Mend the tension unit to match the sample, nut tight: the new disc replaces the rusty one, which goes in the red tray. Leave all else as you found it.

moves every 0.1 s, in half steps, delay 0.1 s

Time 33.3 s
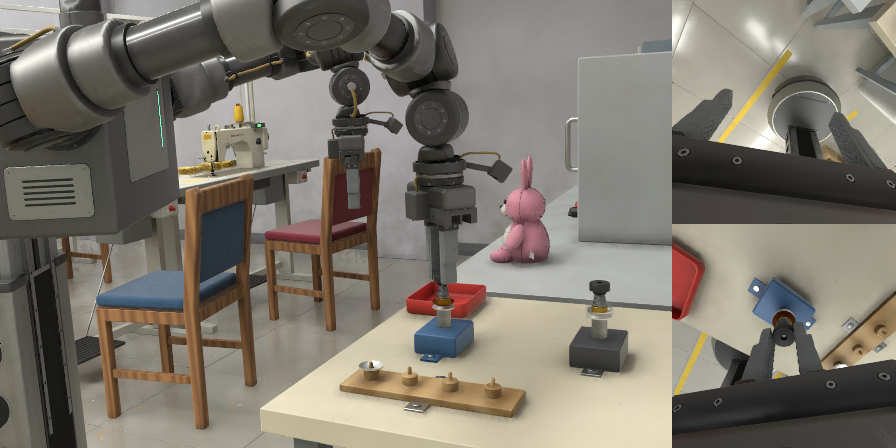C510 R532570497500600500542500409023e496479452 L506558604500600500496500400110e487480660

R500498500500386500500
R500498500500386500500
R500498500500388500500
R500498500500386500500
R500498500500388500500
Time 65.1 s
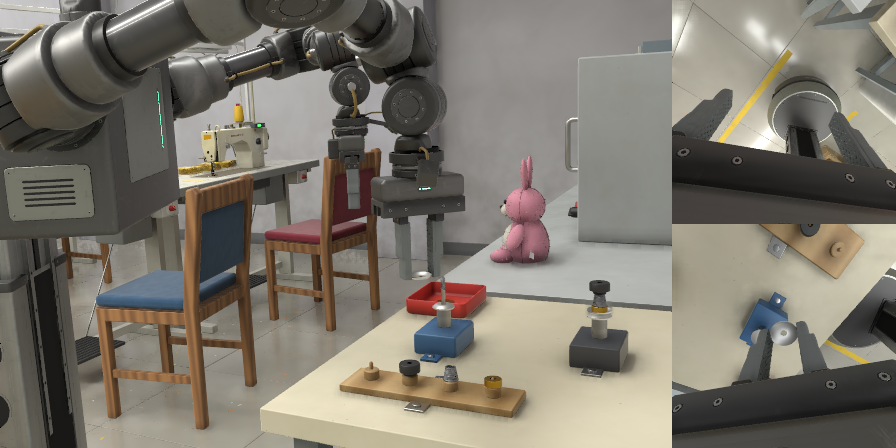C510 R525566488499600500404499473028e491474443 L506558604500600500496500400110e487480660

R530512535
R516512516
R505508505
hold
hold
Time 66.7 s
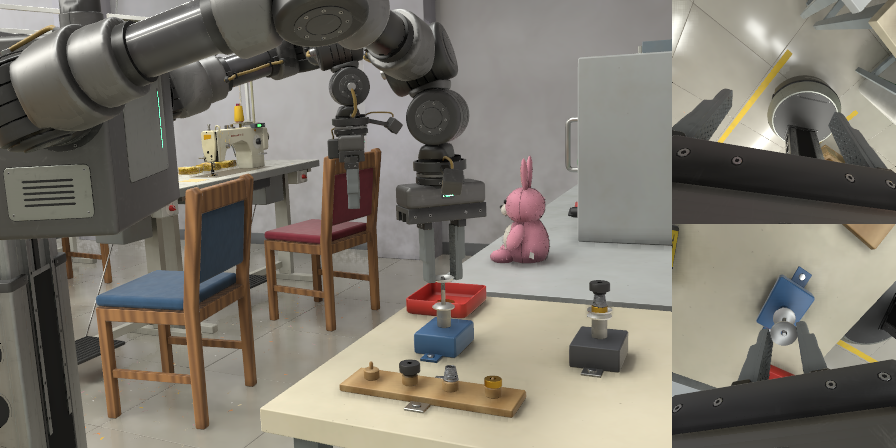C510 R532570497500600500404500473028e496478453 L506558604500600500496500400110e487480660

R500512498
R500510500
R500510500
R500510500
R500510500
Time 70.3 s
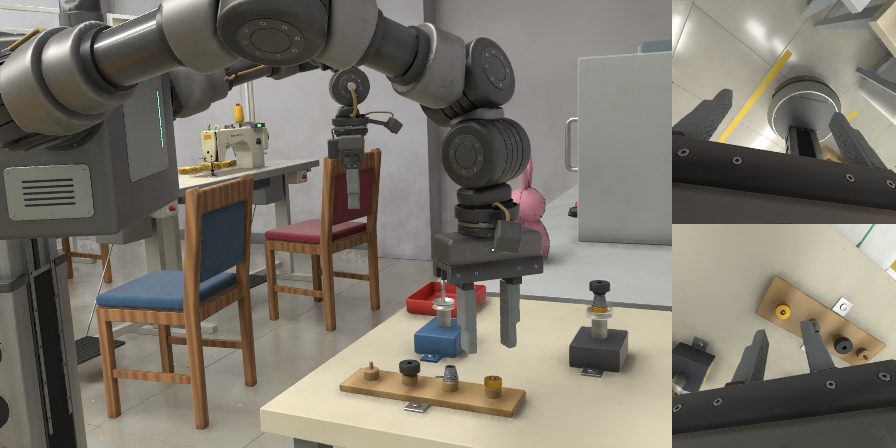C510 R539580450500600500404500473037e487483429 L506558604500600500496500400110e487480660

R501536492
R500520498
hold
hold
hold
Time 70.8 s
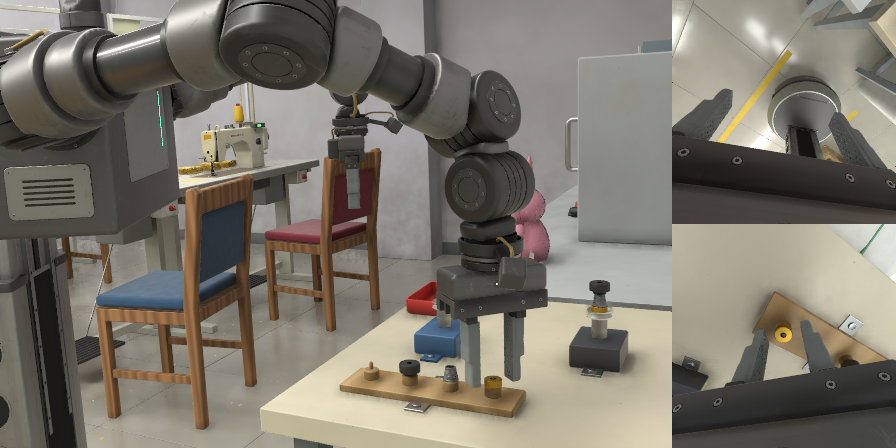C510 R539587448500600500404500473037e487488428 L506558604500600500496500400110e487480660

hold
R500500502500500500477
hold
hold
hold
hold
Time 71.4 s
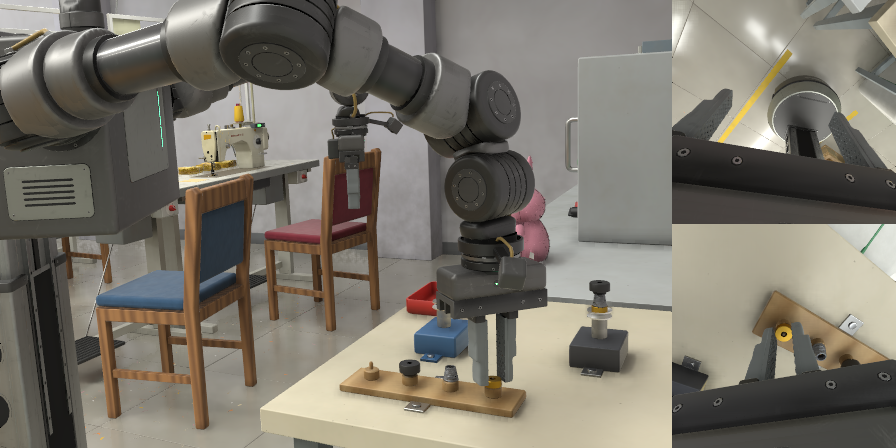C510 R539587448500600500404500473019e487488428 L506558604500600500496500400110e487480660

hold
R500492500
R500482500
R500470500
R498460502
R496444519
R495434539
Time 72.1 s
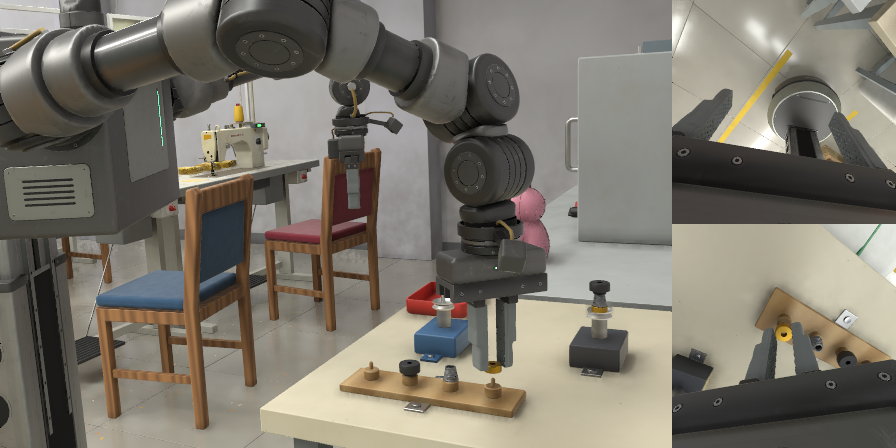C510 R539581448500600500404500473019e486485428 L506558604500600500496500400110e487480660

R492438567
R486450588
R486460600e513468545
R486470602e516474548
R484478605e521482556
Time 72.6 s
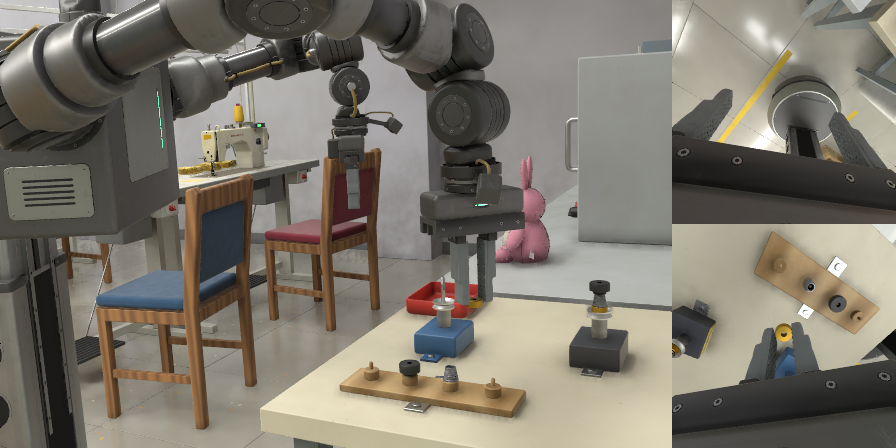C510 R537567466500600500404500473019e488476435 L506558604500600500496500400110e487480660

R484486603
R487494596
R488500586
R491510563
R495514541
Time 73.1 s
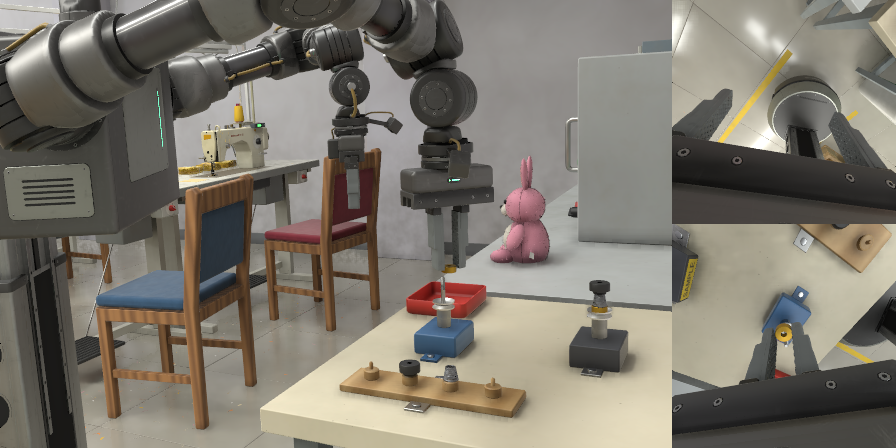C510 R533564491500600500404500473019e493473449 L506558604500600500496500400110e487480660

R496512521
R499508506
hold
hold
hold
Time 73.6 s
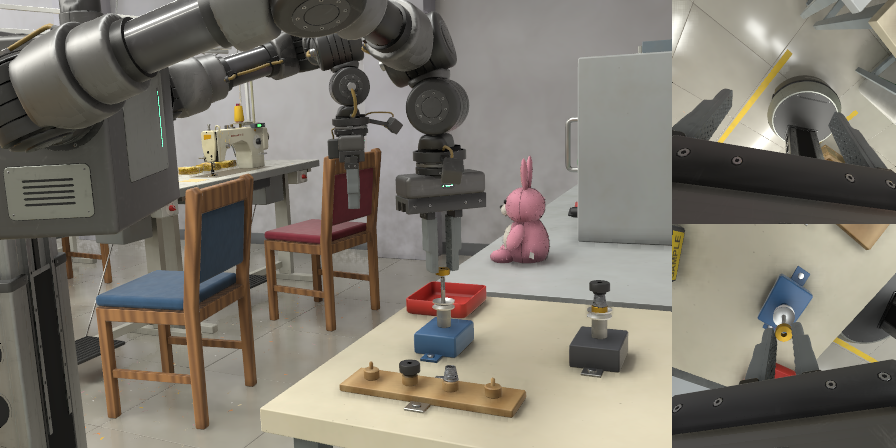C510 R532567497500600500404500473019e495475453 L506558604500600500496500400110e487480660

hold
R498502498
R498504498
R500506500
R500508500
R500510500
R500510500
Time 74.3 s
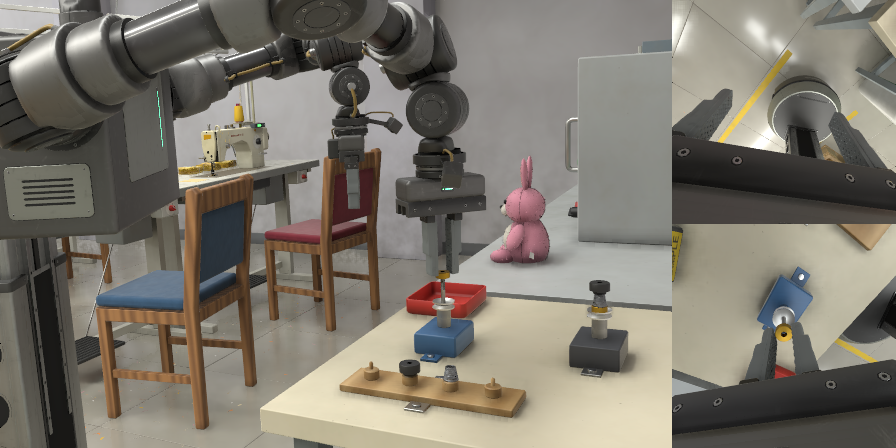C510 R532568497500600500404500473019e495476453 L506558604500600500496500400110e487480660

R500510500
R500512500
R500512500
R500512500
R500512500
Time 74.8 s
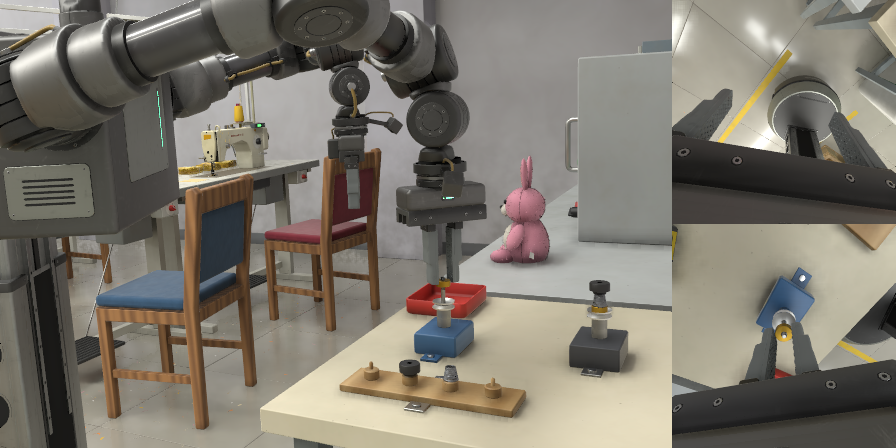C510 R532571497500600500404500473019e496478453 L506558604500600500496500400110e487480660

R500512500
R500512500
R500512500
R498510500
R498510500
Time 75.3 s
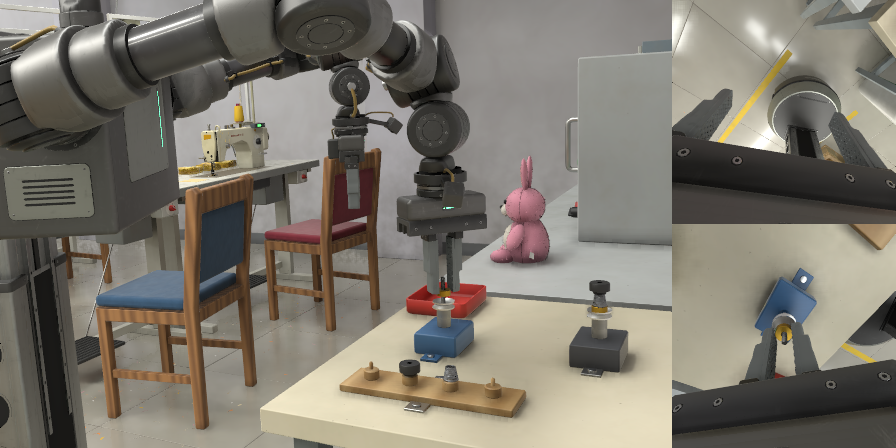C510 R533574497500600500404500473019e496480453 L506558604500600500496500400110e487480660

R500512500
R500510498
hold
hold
hold
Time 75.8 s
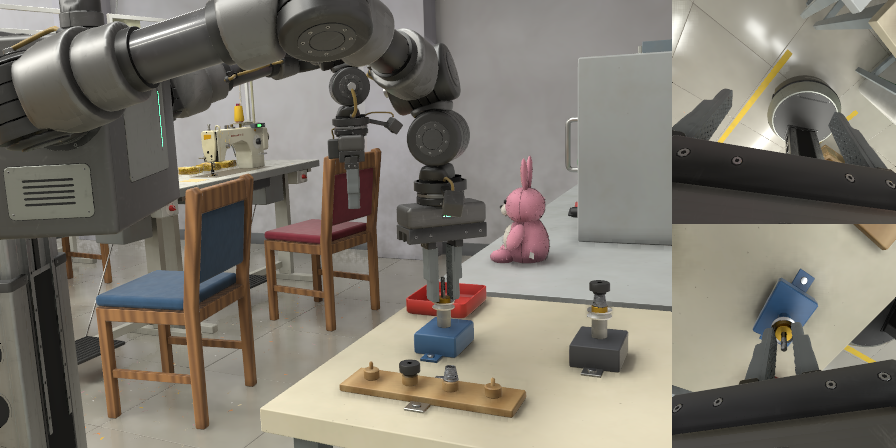C510 R532577497500600500404500473019e497482453 L506558604500600500496500400110e487480660

R500500500500500500513
hold
hold
hold
R500492500
R500478500
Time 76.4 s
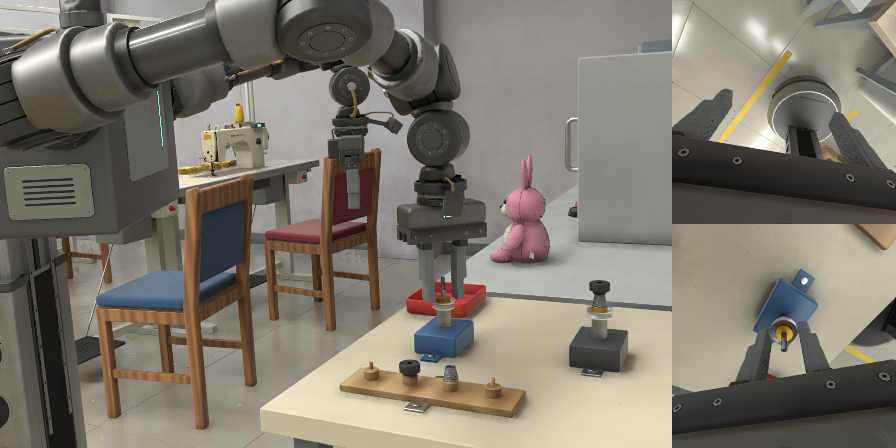C510 R532577497500600500404500473032e497482453 L506558604500600500496500400110e487480660

R500462500
R498448500
R497450488
R496464466
R495484438
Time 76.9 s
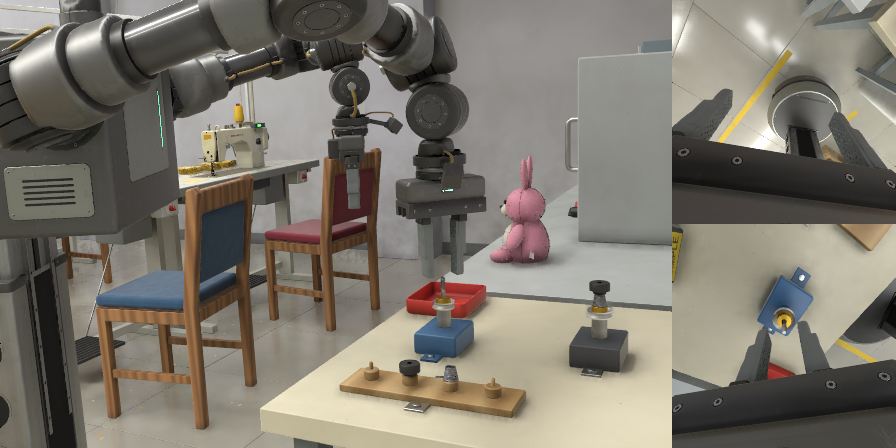C510 R532567496500600500404500473032e495476452 L506558604500600500496500400110e487480660

R491500410500500500500
R490514394
R489524389e467508423
R489536393
R490548398
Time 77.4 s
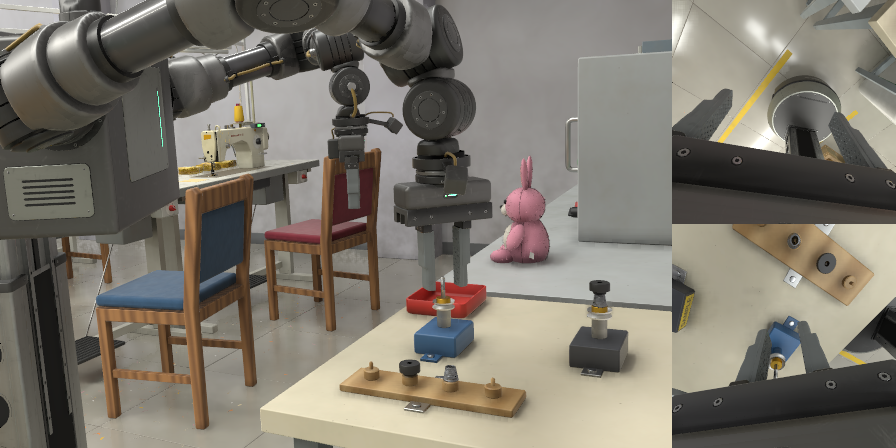C510 R530568473500600500404500472032e488475435 L506558604500600500496500400110e487480660

R492560414
R494568436
R498564464
R498548486
R500530498
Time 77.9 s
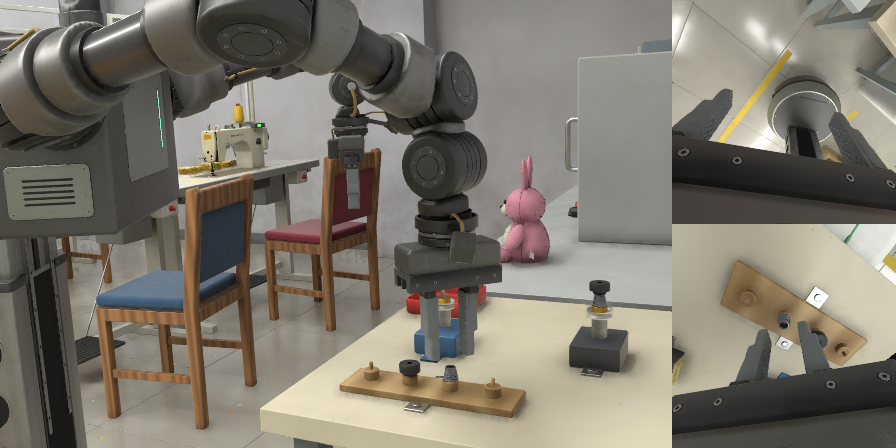C510 R528583454500600500404500472032e483484423 L506558604500600500496500400110e487480660

R498518502
R500510502
hold
R500502500
hold
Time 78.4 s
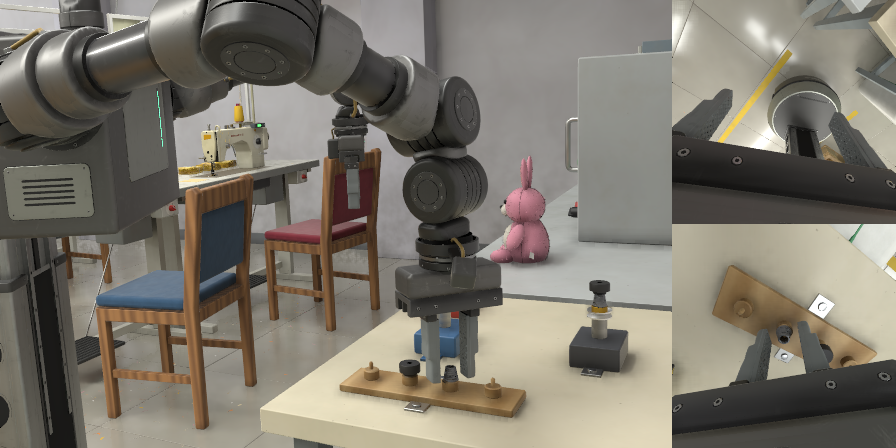C510 R528588454500600500404500472032e484488423 L506558604500600500496500400110e487480660

hold
R500498500500500500481
hold
hold
hold
hold
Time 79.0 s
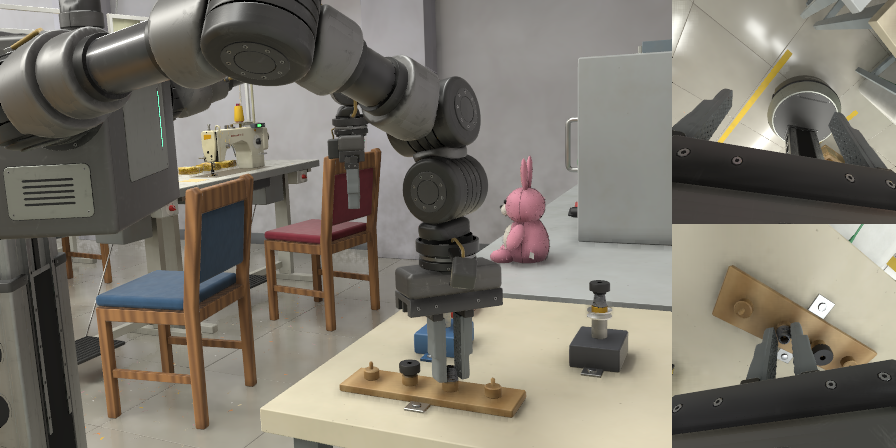C510 R528588454500600500404500472016e484488423 L506558604500600500496500400110e487480660

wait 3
R498490500
R498480500
R500464500
R500450504
R503436522
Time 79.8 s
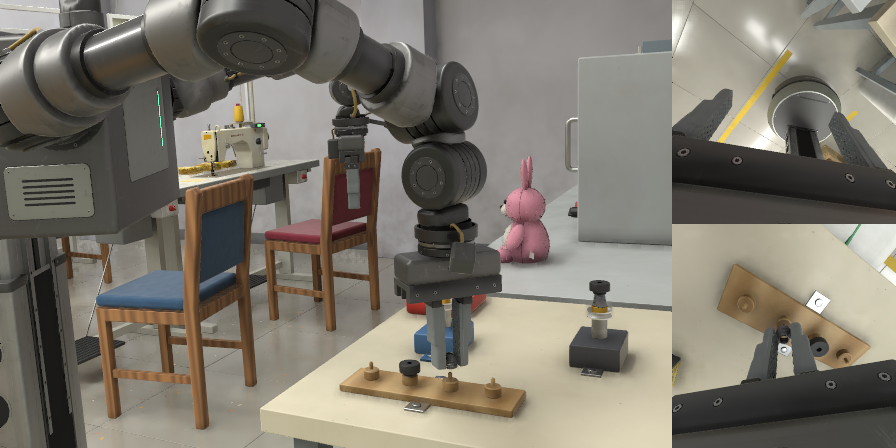C510 R528582454500600500404500472016e483485423 L506558604500600500496500400110e487480660

R503430546
R507438578e518456548
R510450600
R511464611
R511476611
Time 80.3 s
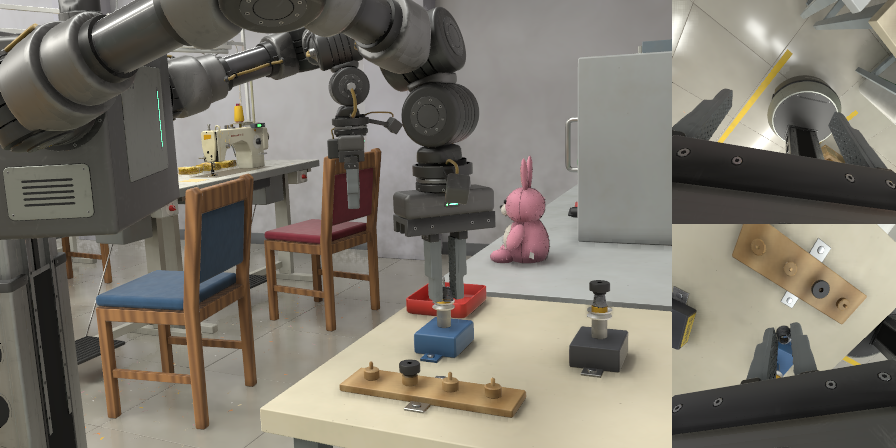C510 R530567471500600500404500472016e486475432 L506558604500600500496500400110e487480660

R508488606
R507496598
R507506574
R506512550
R503512524
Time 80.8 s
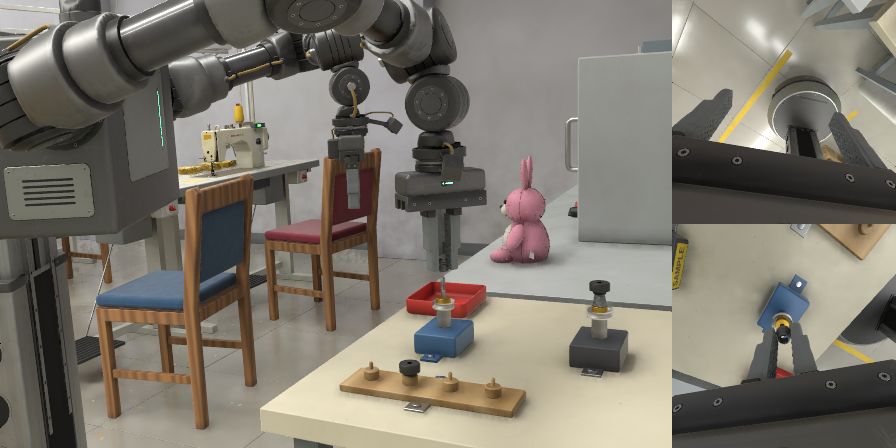C510 R532566495500600500404500472016e494474451 L506558604500600500496500400110e487480660

R501508506
R500504498
hold
hold
hold
R500500500
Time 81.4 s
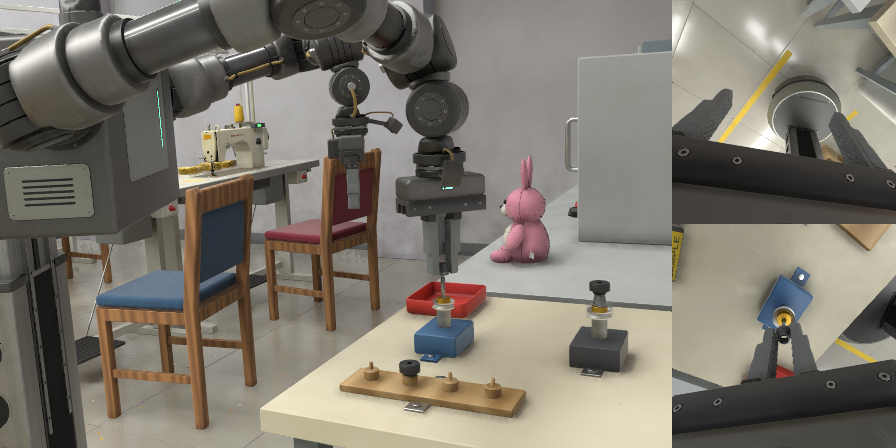C510 R532567497500600500404500472016e495476453 L506558604500600500496500400110e487480660

R500502500
R498504500
R498506500
R500508500
R500510500
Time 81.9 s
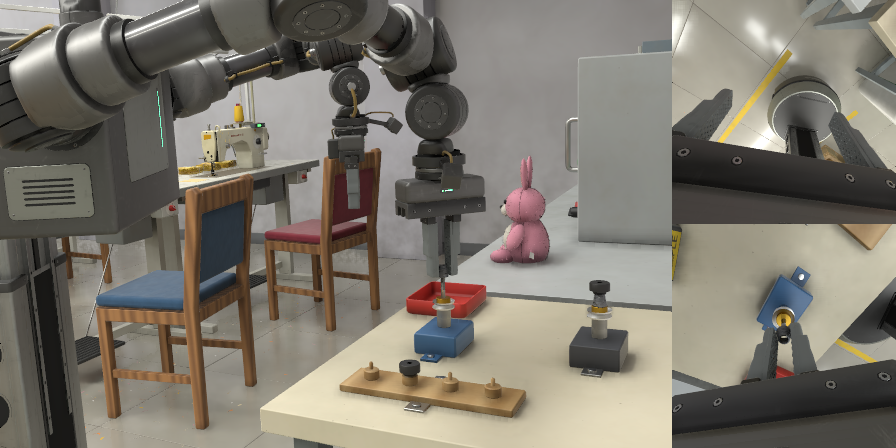C510 R532568497500600500404500472016e495476453 L506558604500600500496500400110e487480660

R500510500
R500510500
R500510498
R500510498
R500510500
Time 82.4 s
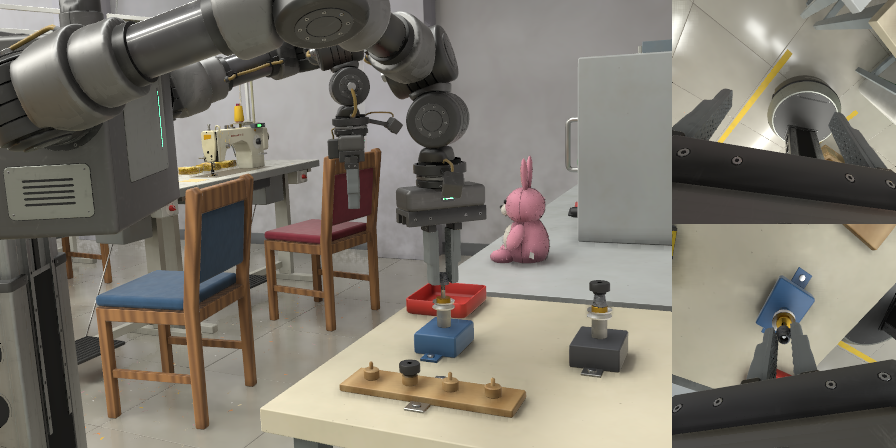C510 R532571497500600500404500472016e496478453 L506558604500600500496500400110e487480660

R500510500
R500510500
R500510500
R498510500
R498510500
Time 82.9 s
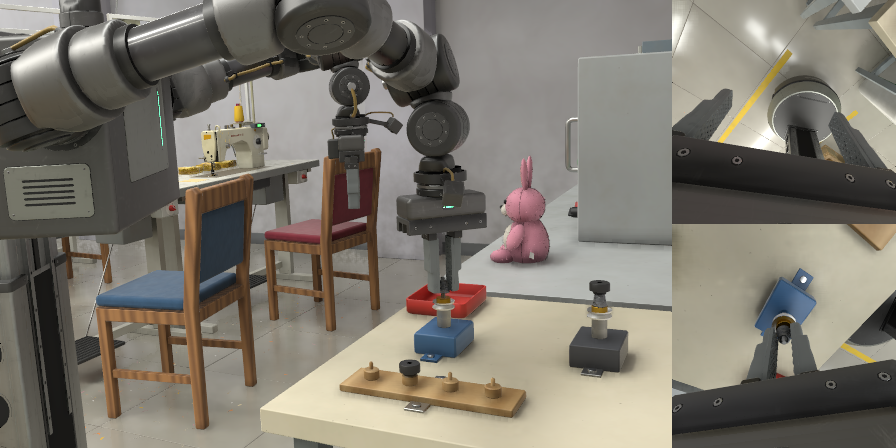C510 R532574497500600500404500472016e496480453 L506558604500600500496500400110e487480660

R500508500
R500504500
hold
hold
R500500500
R500500500500500500521
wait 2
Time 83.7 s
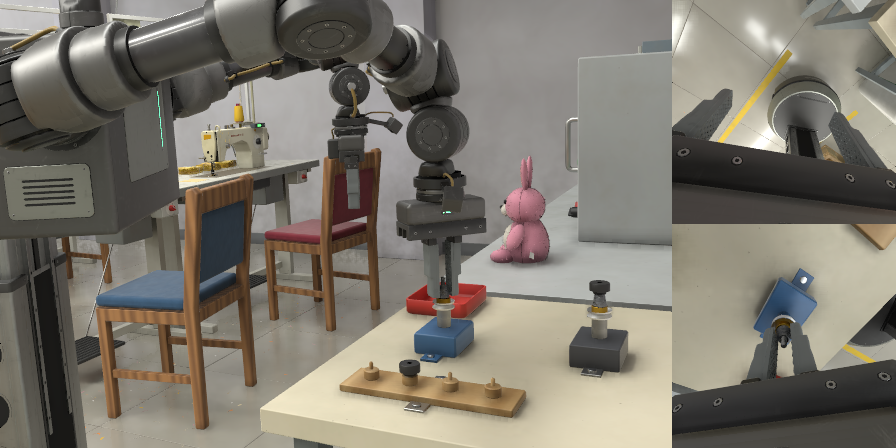C510 R532575497500600500404500472016e497481453 L506558604500600500496500400110e487480660

hold
hold
hold
R500498500
R500488500
R500476500
